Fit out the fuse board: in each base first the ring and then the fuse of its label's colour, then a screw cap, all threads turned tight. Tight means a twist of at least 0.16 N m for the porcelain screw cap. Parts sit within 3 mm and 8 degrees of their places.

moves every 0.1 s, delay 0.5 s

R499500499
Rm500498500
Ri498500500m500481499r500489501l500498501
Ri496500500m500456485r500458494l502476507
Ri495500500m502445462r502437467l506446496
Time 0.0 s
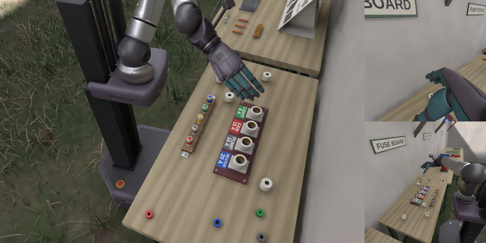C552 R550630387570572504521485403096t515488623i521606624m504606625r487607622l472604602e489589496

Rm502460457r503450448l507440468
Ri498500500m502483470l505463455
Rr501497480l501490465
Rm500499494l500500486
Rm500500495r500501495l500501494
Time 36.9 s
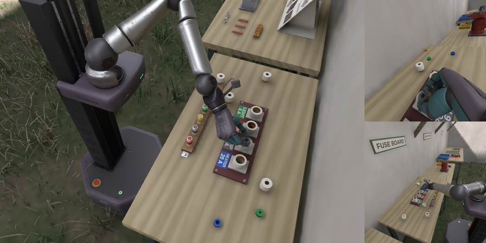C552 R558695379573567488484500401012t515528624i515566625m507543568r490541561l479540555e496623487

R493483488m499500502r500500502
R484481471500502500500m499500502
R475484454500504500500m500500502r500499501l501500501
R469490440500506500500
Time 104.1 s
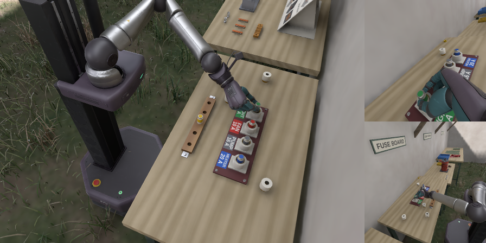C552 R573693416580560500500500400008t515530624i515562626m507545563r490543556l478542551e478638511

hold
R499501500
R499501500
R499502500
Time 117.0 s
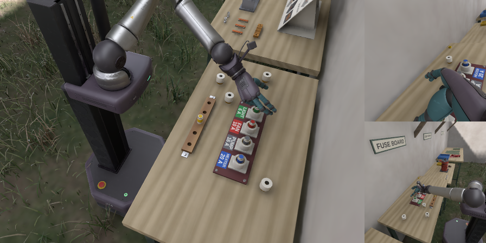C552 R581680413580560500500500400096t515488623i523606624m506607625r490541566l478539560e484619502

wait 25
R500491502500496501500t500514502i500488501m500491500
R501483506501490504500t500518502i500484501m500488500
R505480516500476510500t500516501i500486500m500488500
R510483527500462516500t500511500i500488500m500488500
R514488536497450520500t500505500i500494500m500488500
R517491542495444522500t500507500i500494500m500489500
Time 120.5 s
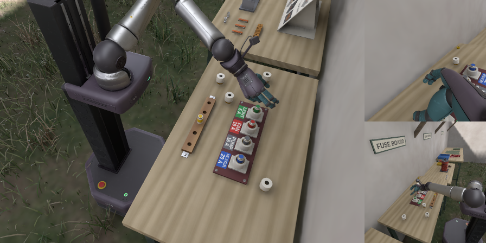C552 R582676417573567515519501402068t515507625i523587625m506592625r490541566l478539560e484619503

R517507552481441515500t500503500i500498500m500498500e523509480
R517510553479441512500t500501500i501500500e520514485
R516515554477441509500t500500499l500500501e516519492
R515521555476442506500t500499500e514524497
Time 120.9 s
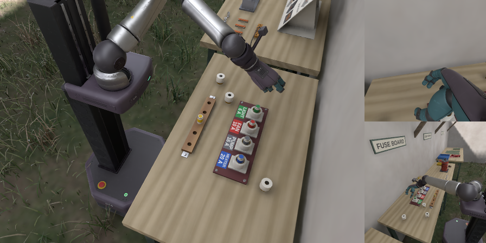C552 R586675432537582543571505430055t515512625i523581625m506582625r490541566l478539560e491615494

R513528552477446502500t500499500e510526503
R510534547479452499500r500501500e507527507
R506535536485464498500i499500500e504524508
R503532524490476498500e502519507
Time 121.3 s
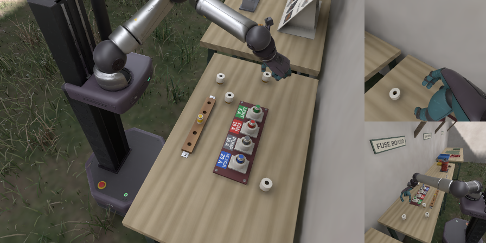C552 R590677448495593535598512484052t515514625i524580625m506581625r490540566l479539559e498616488

R501525512495487498500e502515505
R500517505
R500509501
R499504500
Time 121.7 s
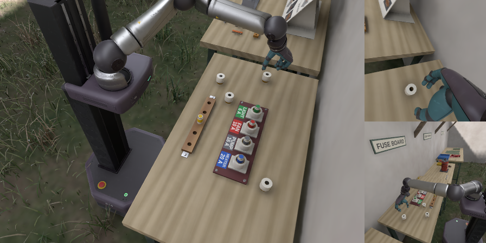C552 R594685463479598501591519538053t515513624i524580625m507581625r490540566l479539560e502624488

hold
hold
hold
R499504499t500504500i500496500m500496500
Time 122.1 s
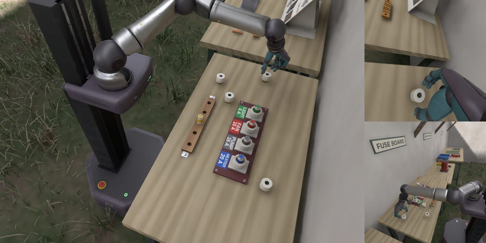C552 R595694469482598488581521555053t515513624i523580625m507581625r490540566l479539560e502629490

R499510499500499500500i500498500m500498500r500500499l500500499
R499515499i500497500m500497500r499500500
R499516499t500504500
R499513499t500499500i501500500m499500500
R498509499t500504500i500498500m500498500r500500499
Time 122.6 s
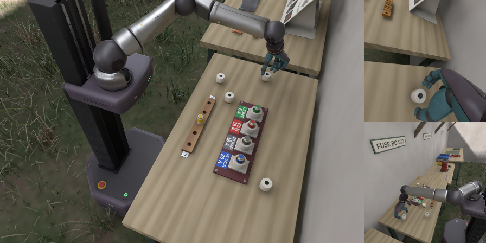C552 R595695469483598488581521555053t515513624i523580625m507581625r490540566l479539560e502630490

Rt500499500i500499500m500499500r501500500
hold
Rt500499500l500500501
hold
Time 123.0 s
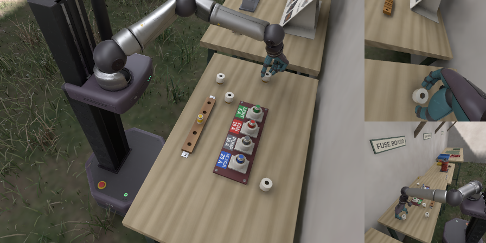C552 R595699469483598488580521556045t515517624i523577625m507577625r490540566l479539559e503631490

Rr499500500
hold
Rt500506500i500494500m500494500
Rt500502500i500499500m500499500
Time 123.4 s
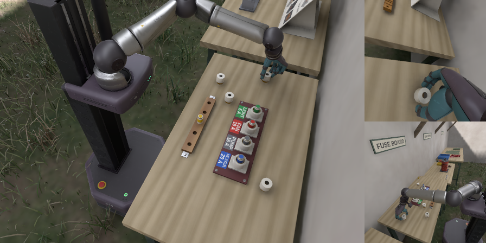C552 R595702469483598488580521556044t515517624i524576625m506576625r491540566l479539559e503632490

Rt500508499i500497500m500497499r500500499l500500498
Rt500504500i500495500m500495500r501500500l501500500
Rt500504500i500495500m500496500
Rt500498500i500501500m500496500r500500501
Rt501506499i500499500m500500499r499500500l500500499
Rt501513497i499494499m500497499r500500497l500500497
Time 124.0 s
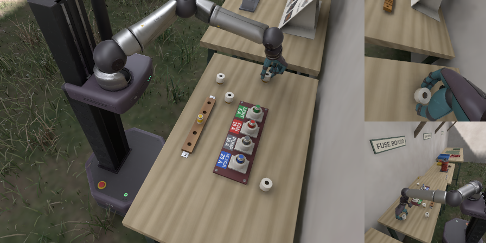C552 R595702469483598488580521556038t515521624i524573625m506573625r490540566l478539560e503632490

R499498500t501513497r500500497
R499491499t500509498i499495499r500500497l501500497
R498482498500497499500t501509498i499494498m500495498r500500497l501501497e500494498
R495468491500487499500r500500497e502486491
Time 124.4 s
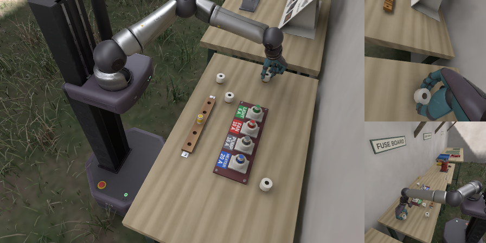C552 R595702469483598488580521556034t515522624i524571626m506570625r490540566l479539560e503632490

R491458483500475499500t501511498i499492498m500494498r500500497l500500498e507479481
R486455472500460500500r500500497l500500498e513475468
R482458464501448500500t500512498l500500498e518478458
R480466459501440500500t501514497m500494499r500501498l500501498e521484453
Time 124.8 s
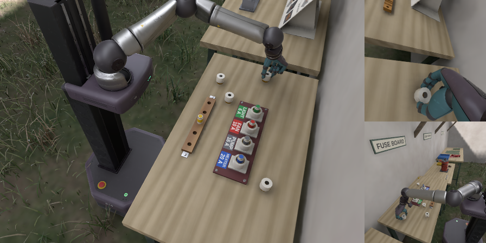C552 R595701469483598488580521556030t515526624i524571626m506571625r490540563l479539556e503632490

R479472456502436500500t501515496i499492498m500493498e522493451
R478479455502434500500t501516496i499491499m500492498l500501499e521496451
R477484454502434501500i499491498r499501499l500501499e517492448
R477487454502434501500e512485445
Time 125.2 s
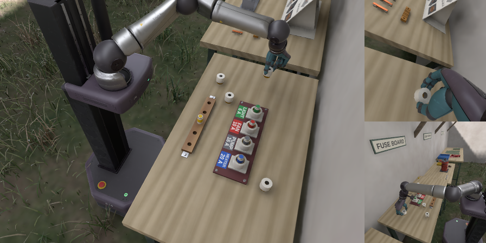C552 R593689464487598484562521575030t515525624i523570625m506570625r490540559l479540553e504626486

R478489454502434501500r500501499e507481445
R479491454501434501500e503480448
R480493455501436501500e500482455
R484495463501448501500t502516496r499502499e497486467
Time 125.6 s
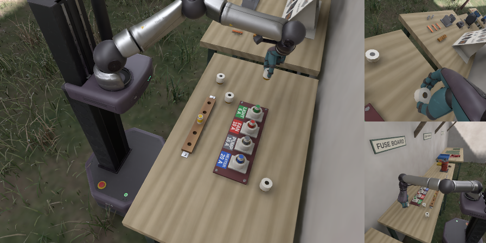C552 R588681450500598480501520598029t515526624i524570626m506570625r490541557l479541552e511622472

R488496473501462501500e498491477
R491498482500474501500e497491483
R492500486500480501500e495488478
R493500486500482500500e493484466
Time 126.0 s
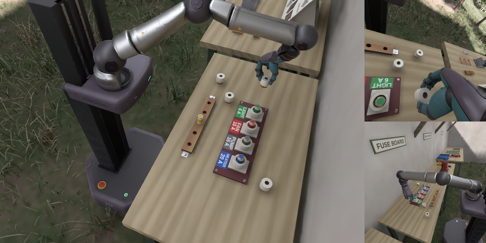C552 R582678436512598486437518576029t515526624i524570625m506570625r490542556l478542551e514616456

R493500487500482500500e491484455
R494499487500482500500e490487449
R494499487500481500500e491492446
R494500487500480500500e491499443
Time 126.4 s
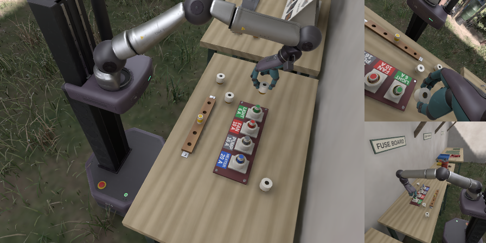C552 R579677428515599493411517543029t515526624i524570625m506570625r490543556l478542551e514612447

R494500486500480500500e492507440
R493501486500479500500e492516438
R493501486500479500500e494526438
R494504487500481499500e496532444
